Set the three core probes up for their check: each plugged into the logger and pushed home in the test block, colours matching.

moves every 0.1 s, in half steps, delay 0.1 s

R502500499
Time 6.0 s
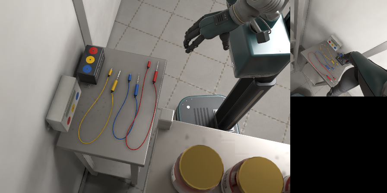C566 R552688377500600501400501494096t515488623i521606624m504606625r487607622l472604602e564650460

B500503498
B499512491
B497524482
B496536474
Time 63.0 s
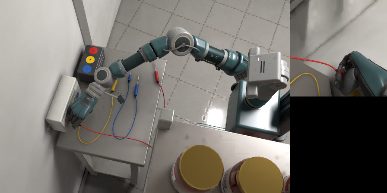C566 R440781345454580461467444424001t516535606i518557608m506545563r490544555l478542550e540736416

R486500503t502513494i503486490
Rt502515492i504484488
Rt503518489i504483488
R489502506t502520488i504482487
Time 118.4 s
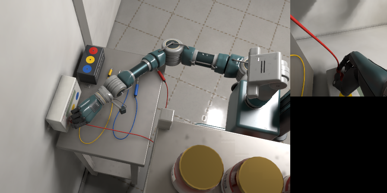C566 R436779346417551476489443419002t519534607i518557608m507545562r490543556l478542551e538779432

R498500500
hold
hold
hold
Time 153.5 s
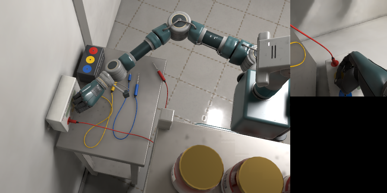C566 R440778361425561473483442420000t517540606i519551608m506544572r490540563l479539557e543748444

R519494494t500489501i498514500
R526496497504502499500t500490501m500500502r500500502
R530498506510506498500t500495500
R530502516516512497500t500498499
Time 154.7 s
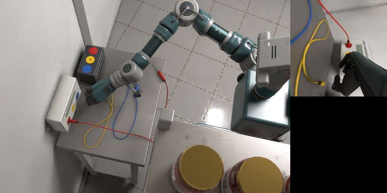C566 R450789382432568529449486415012t517528606i517566608m506543574r490540566l479539559e547731447

R503516524518512496500
R501508514512508498500
hold
hold
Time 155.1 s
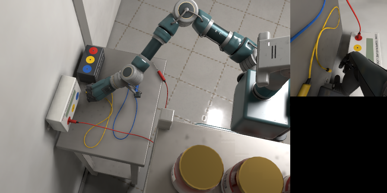C566 R450793389438564545441499419012t517528606i517566608m506543574r490540566l479539559e546728444

R502506498
R498516498
R494528501
R492534502
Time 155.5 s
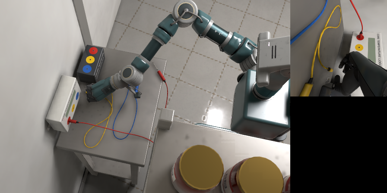C566 R450794390438564546441500420012t517528606i517566608m506543574r490540566l479539559e545729444

R490532502500502500500
R490526502
R490518502500500500500
R490514502
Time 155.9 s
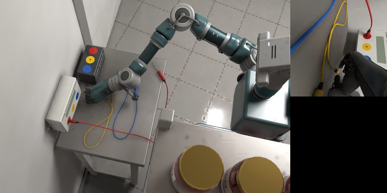C566 R448801390439564546440500420012t517528606i517566608m506543574r490540566l479539559e544734443

R494510501
R498506498
hold
hold
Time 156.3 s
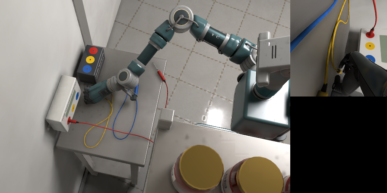C566 R446803391439564546440500420012t517528606i517565607m506543574r490540566l479539559e543736442

R497504496t501502501i500498501
R495504497t501504501i501496501
Ri501496501
Rt501504500i501495500
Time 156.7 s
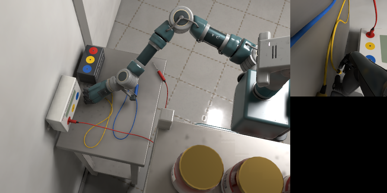C566 R445803391439564546440500420009t517529606i518563608m506543574r490540566l479539559e543736442

Ri500495500
Ri500495500
Rt500503500i500495500
Rt501501499i501497499
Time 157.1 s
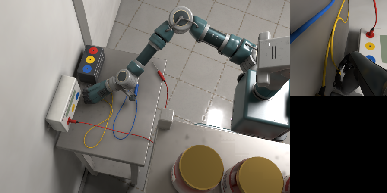C566 R445803391438564545440499420004t517533606i518559608m506543574r490540566l479539559e543736441

Rt502508496i502492495m500500497r500500498l500501498
Rt502513492i503486491r500500497l501500497
Rt502514492i503486491m500500497l501500497
Rt502515492i503484491m500500497r500500497l501501498
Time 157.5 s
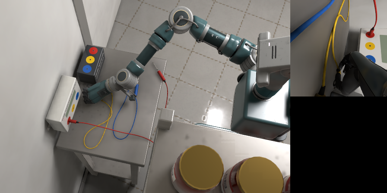C566 R445803391438564546440499420002t518534605i519558607m506543572r490540564l479539558e543736441

Rm500500497r500500497l500500498
Rm500500497l500500498
R504502499m500500497r500500497l500500498
R504500499
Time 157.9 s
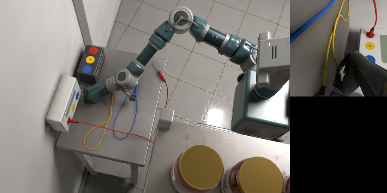C566 R445803391438564546440499420001t518535606i518558608m506543568r490540561l479539555e543736441

R510494498i504484490m500500497r500501497l500501498
R515486495
R518472488496496503500t501514493i503485491m500501498l500501498
R522462477491492504500t500509496i502490494m500501498r499501498
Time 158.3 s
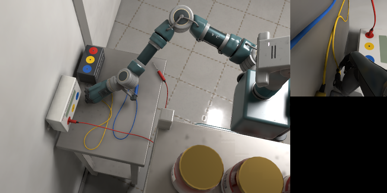C566 R447802391439564546440500420002t518534606i518558608m506544565r490541558l479540552e543735442

R524452467481488508500t499506497i501492496
R523444454474482511500i501492495m500501499r499501499l500501499
R521436445466474515500t500507497r500502499
R519430435461470518500t500509496i502490494
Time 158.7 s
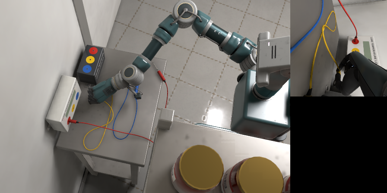C566 R451792383432566531448486416002t518534606i518558608m506545563r490542556l478541551e547734448

R515434434461470518500t501511495i503488493r500501500
R510440437463470518500t501512493i503487491
R498450451468476515500t501514493i501486490
R487466468474482513500t502515492i498485489
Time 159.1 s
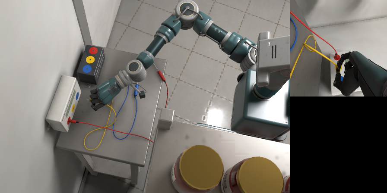C566 R454777368420560496471456415001t517535606i523557608m506545563r490543556l478542551e550745455

R482482479484488509500t503515492i502484489
R480494490491494504500
R483498495t503513493i502486490
R487502498t503509496i502490493e496512493
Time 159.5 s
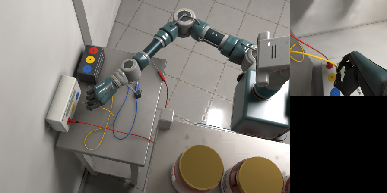C566 R450772363418554480482443420002t516534606i519558608m506545563r490543556l478542551e549755453

R496502499500498502500t502506497i502492495
R500500498
hold
hold
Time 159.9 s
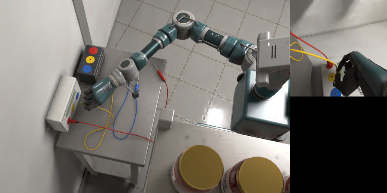C566 R448772363418553479483443420003t518534606i520557608m506545563r490543556l478542551e549757452

hold
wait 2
R502502498
hold
hold
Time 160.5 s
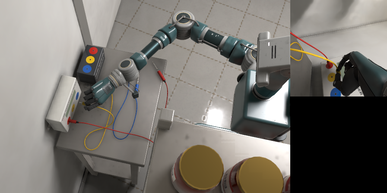C566 R448773363418553479483443420003t518534606i520557608m506545563r490543556l478542551e549757452

hold
R499504494500500498500
R496510491499500496500
R489518486499498496500
R484522483499496494500
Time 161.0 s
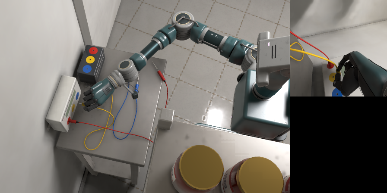C566 R448774362419554479482443420003t518534606i520557608m506545563r490543556l478542551e548757451

R484520483499496494500
R487514488499498496500
R491508494
R489502498
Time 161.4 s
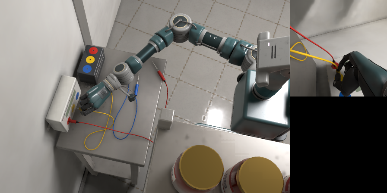C566 R444779359421557477482443420003t518534606i520557608m506545563r490543556l478542551e545756447

R490500500
R492500500
R496500499
R498498498
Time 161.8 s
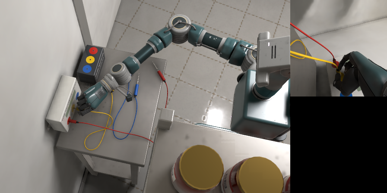C566 R442779360421557477482443420003t518534606i520557608m506545563r490543556l478542551e544755445

R498498498
hold
hold
Rt501507497i501492494
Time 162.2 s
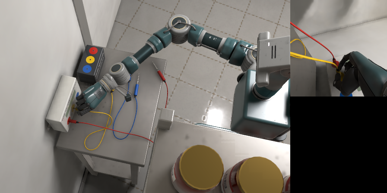C566 R441779360421557477482443420003t518534606i520557608m506545563r490543556l478542551e544755445

R498500500i501491494
R496500501
R496500501
R494500501t501510495i501490493
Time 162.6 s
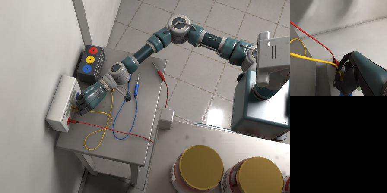C566 R440779360421557477482443420003t518534606i520557608m506545563r490543556l478542551e544755445

R492500502t501512494i501488492
R492500502t501514493i501486491
R494500501t501516492i501485490
Rt501518490i502483488
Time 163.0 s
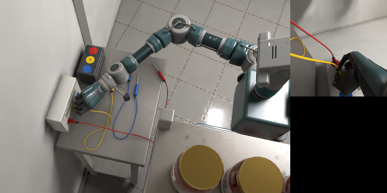C566 R439779360421557476482442420003t519534606i520557607m506545563r490543556l478542551e543754444

Rt501519489i503483488
hold
hold
hold
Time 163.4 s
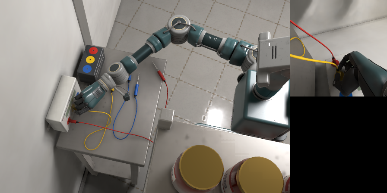C566 R439779360421557476482442420003t519534606i519557607m506545563r490543556l478542551e543754444

R496500501t501520488i503482487
R495500503
R491500504
R489502506
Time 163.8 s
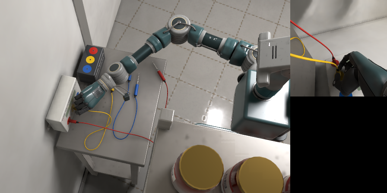C566 R439779360421557476482442420003t519534606i519557607m506545563r490543556l478542551e543754444

R487502509
R486500509
R486502509
hold
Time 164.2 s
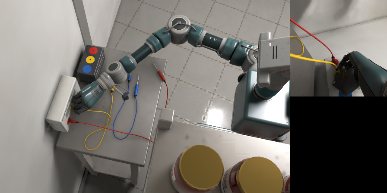C566 R438778361421557476482442420002t519534606i519557607m506545563r490543556l478542551e543753443

R495502505
hold
Rt501516491i502486491
R498502502t500506497i500495497
R502502500t500499500i500501500
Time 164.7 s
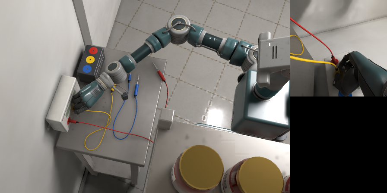C566 R437778361421557476482442420003t519534606i519557607m506545563r490543556l478542551e543753443

R504502497t500498500
R505500495t500497500i500502500
Rt500497500i500502500
R507498494t500499500i500502500
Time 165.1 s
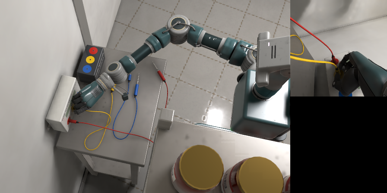C566 R438779361421557477482443420006t519532606i519559607m506545563r490543556l478542551e543754443

R511500494i500502500m500499503r500499502l500499501
R515500493t499500500i499502500m500499506r500497504l501497503
R517502494t499500500i499502501r500499505l500499504
R517502492m500500506r500499503l500499503
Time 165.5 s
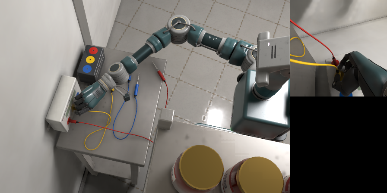C566 R440779360421557477482443420007t518531606i519562607m506544567r490541559l478540553e543755444

R515502493m500500505r500500502l501499506
R511500494m500499505r500500502
R507500496r500500502
Rr500500502
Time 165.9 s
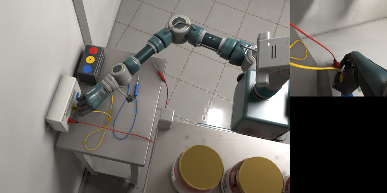C566 R442779359421557477482443420007t518531606i518563608m506543573r490541562l479539559e544756446

Rr500500502
Rr500500502
Rt500503500i500497500r500499502
R502500498t500503499i500497499
Rt501512494i502489494m500500498r500500499l500501498
Rt500502500i500498500m500500501r500500501l500501500
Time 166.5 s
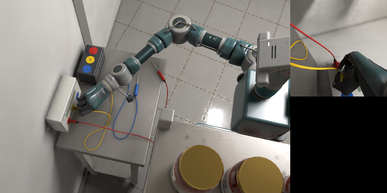C566 R443779359421557477482443420004t518533606i518561608m506543574r490540565l479539559e545756446

Rt500507497i501492497m500500499r500500499l500500499
Rt502515492i503486492m500500497r500500497l500500498
Rt502517490i504484490r500500497
Rt501514492i503486492m500500497r500500497l501501497
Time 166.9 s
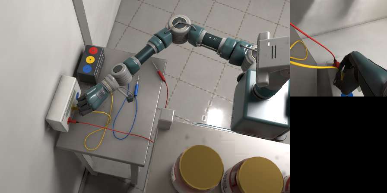C566 R443779359421557477482443420000t518537605i519556606m506543572r490540564l479539558e545757446

R500500500t501510494i502489494m500500497r500500497
Rt500507496i501492496m500500497l501501498
Rt500505497i501494497m500500497r500500497l500500498
R496500501t500504498i501495498m500500497l500500498
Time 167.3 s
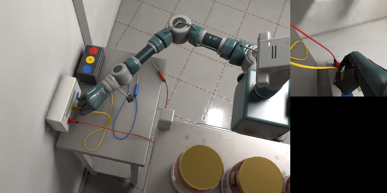C566 R443779359421557477482443420000t518537605i519556607m507543568r490540560l479540555e545757446

R494500501t500502499i501497499m500500497r500501497l500500498
R493500504m500501498r500501499l500501499
R494502501t499501500i500498500m500501500r499502500
Rm500501502r499501502l500500502
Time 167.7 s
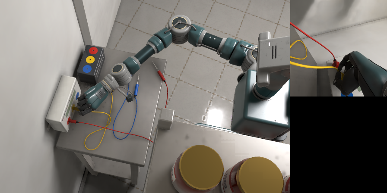C566 R442779359421557476482442420000t519537605i519556607m507543564r490541558l479541552e544756445

R495502503t499500500i500499500m500500504r500500503
Rm500500504r500499503l501499503
Rm500500503r500499503
Rt499501500m500500503l500499502
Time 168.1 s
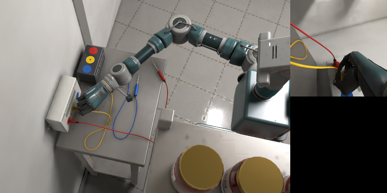C566 R442779359421557476482442420000t518536605i519556607m507544568r490541560l478540555e544756445

Rt499504499i500497499m500500501
R493502504t500506498i501494498m500500498r500501498l500500499
R491502506t500508497i501493497m500500497r500500497l501501498
Rm500500497r500500497
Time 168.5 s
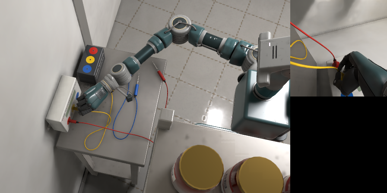C566 R442779359421557476482442420000t519537605i519556607m507544569r490541561l478540556e544756445

R491502506t500507497m500500497r500501497l501501498
R489502506i501494497m500500497r500501497l500501498
R489502506t500506497m500500497l500500498
R489502508m500501498r500501498l500500498
